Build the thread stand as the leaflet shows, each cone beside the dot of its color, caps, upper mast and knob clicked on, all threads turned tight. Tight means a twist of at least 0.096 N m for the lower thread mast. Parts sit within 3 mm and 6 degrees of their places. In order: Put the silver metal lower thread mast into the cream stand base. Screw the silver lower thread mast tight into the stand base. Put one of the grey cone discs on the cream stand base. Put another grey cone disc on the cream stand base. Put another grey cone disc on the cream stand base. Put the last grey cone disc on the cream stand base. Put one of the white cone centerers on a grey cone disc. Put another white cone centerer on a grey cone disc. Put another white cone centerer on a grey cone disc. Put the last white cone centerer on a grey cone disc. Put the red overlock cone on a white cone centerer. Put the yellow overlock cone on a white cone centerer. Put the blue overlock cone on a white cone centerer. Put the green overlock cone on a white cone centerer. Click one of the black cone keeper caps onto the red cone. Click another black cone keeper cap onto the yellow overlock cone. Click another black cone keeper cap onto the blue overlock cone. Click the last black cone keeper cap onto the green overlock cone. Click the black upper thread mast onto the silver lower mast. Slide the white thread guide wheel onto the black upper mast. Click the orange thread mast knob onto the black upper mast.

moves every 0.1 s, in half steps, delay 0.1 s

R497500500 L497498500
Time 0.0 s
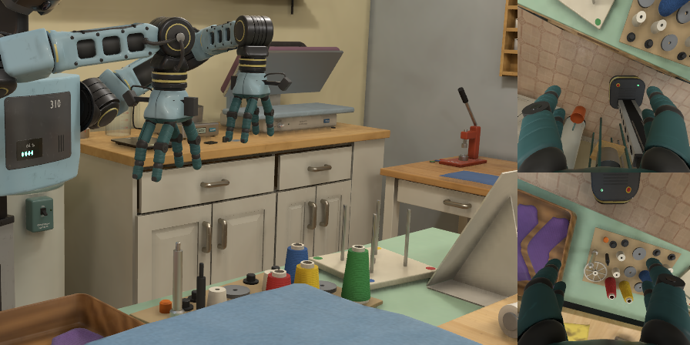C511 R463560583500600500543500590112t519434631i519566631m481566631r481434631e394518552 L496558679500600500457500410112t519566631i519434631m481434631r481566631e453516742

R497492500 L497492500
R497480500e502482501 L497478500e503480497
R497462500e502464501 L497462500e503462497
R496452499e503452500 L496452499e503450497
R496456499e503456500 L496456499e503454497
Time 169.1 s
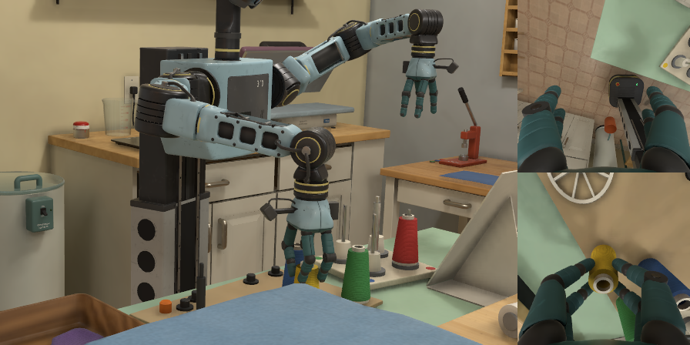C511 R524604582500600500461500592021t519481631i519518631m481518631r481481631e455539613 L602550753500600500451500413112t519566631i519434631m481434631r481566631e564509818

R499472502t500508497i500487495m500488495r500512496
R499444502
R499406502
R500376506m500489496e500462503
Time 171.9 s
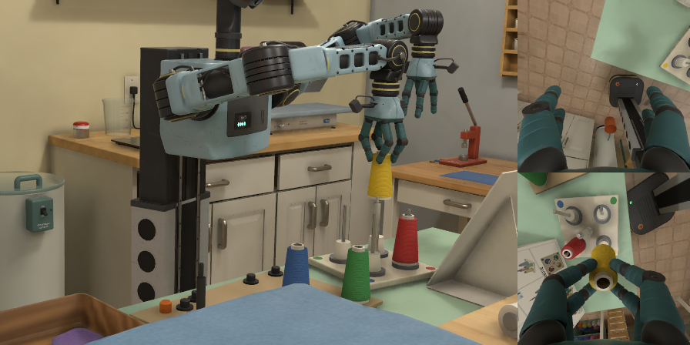C511 R569568678500600500448500586015t519484630i519515630m481515630r481483630e504521637 L603550753500600500451500413112t519566631i519434631m481434631r481566631e564509818

hold
hold
R495500496
R494500495
hold
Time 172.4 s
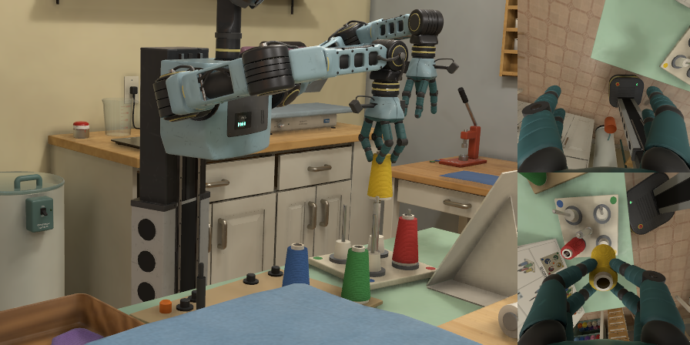C511 R569568678500600500448500586015t519484630i519515630m481515630r481483630e504521637 L603550753500600500451500413112t519566631i519434631m481434631r481566631e564509818

hold
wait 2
R497506500
R497518500
R496542502
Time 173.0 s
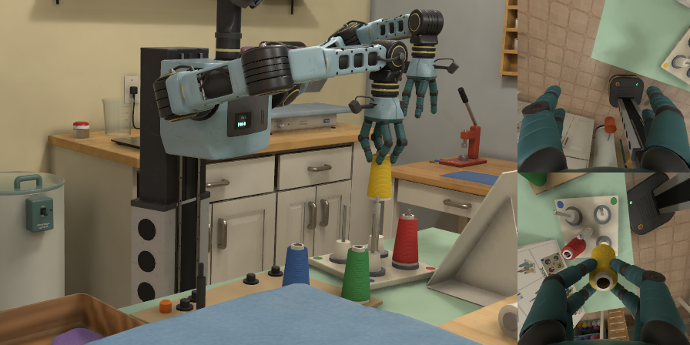C511 R569568677500600500448500586015t519484630i519515630m481515630r481483630e503521637 L603550753500600500451500413112t519566631i519434631m481434631r481566631e564509818

R497566500
R497586500
R497596500e505538494
R497600500e504536495
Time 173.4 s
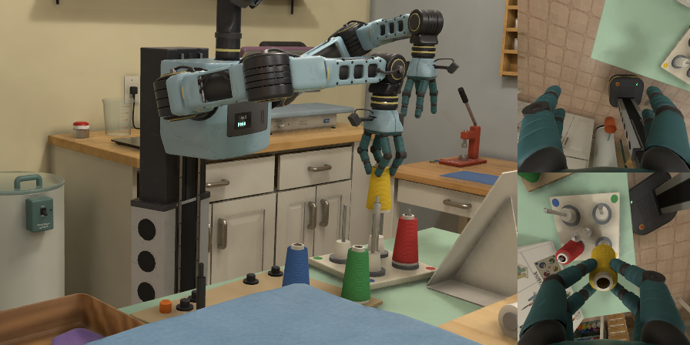C511 R569577678500600500448500586015t519484630i519515630m481515630r481483630e504525636 L603550753500600500451500413112t519566631i519434631m481434631r481566631e564509818

R496600499
R496590499
R496574499
R497548500
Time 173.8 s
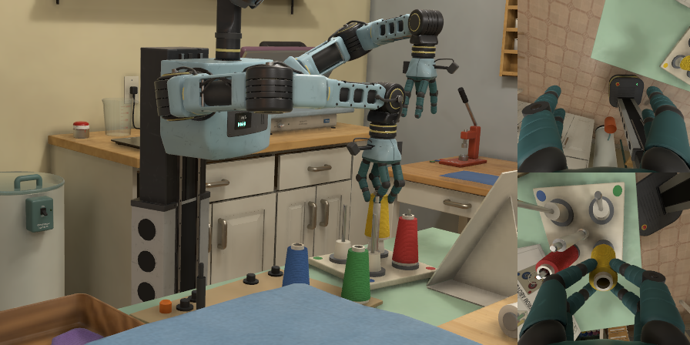C511 R569593678500600500448500586015t519484630i519515630m481515630r481483630e505531635 L603550753500600500451500413112t519566631i519434631m481434631r481566631e564509818

hold
hold
R496502499
R496500499
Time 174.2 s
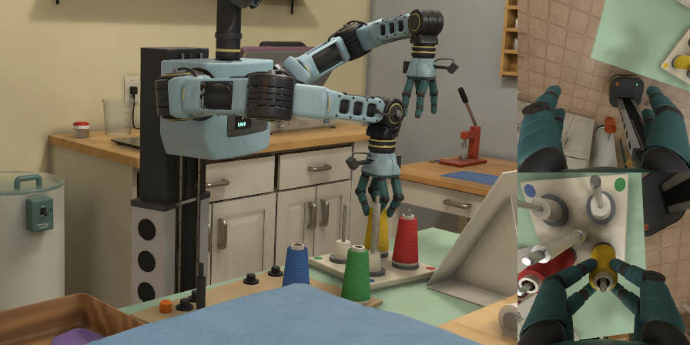C511 R569599678500600500448500586015t519484630i519515630m481515630r481483630e505534635 L603550753500600500451500413112t519566631i519434631m481434631r481566631e564509818

hold
Rt499507498i500488495m500488495r500512495
Rt500502500i500496499m500496499r500504499
Rt500499500i500501500m500501500r500499500
Rt500497500i500503500m500503500r500497500
Rt500495500i500505500m500505500r500495500
Rt499493500i500508500m500508500r500493500
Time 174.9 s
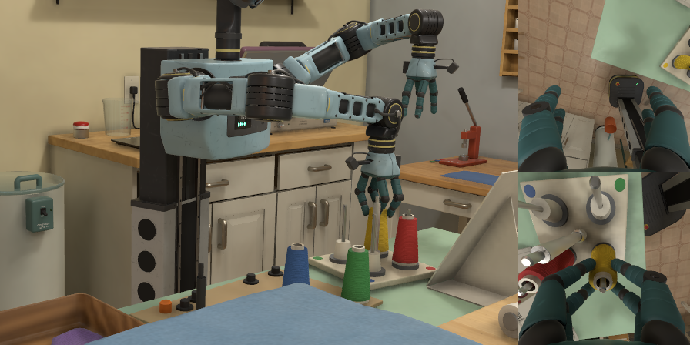C511 R569599678500600500448500586020t519481630i519518630m481517630r481481630e505534635 L603550753500600500451500413112t519566631i519434631m481434631r481566631e564509818

Rt499493501i500508501m500509501r500493501
Rt499497501i500505501m500505501r500496501
R497494500r500499501
R497474500
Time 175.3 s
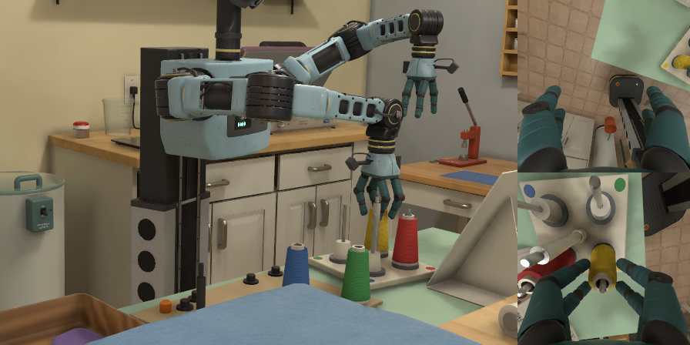C511 R568599678500600500448500586034t518475631i519525631m481525631r481474631e505534635 L603550753500600500451500413112t519566631i519434631m481434631r481566631e564509818

R497446497
R489410485
R478388471500502500500e473450482
R454392437500504500500e445454459
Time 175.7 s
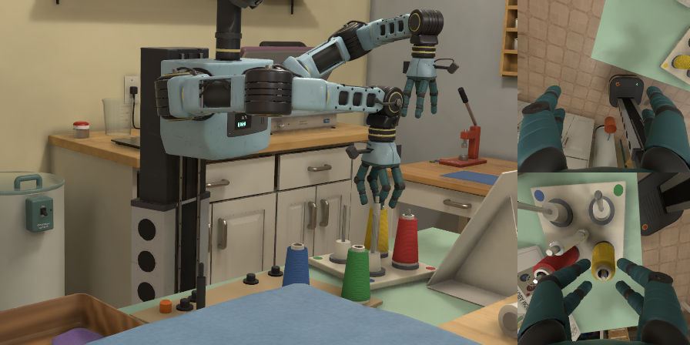C511 R568590677501600500449500586034t518475631i519526631m481526631r481475631e504531635 L603550753500600500451500413112t519566631i519434631m481434631r481566631e564509818

R431414405500506500500e417462440
R410448374499508502500
R398474357500508503500
R392494349500508503500
